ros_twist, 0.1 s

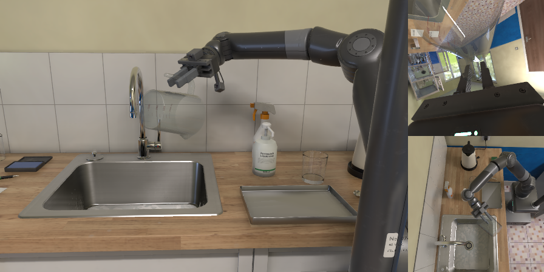R 458 416 337, -65 64 -41, -71 -71 0, 22. Camera -421 383 434, 96 -5 -27, -5 -100 1

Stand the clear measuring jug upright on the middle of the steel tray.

twist: {linear: {x: -0.071, y: -0.053, z: -0.068}, angular: {x: -0.51, y: -0.51, z: -0.05}}
gripper: {position: 0.001}
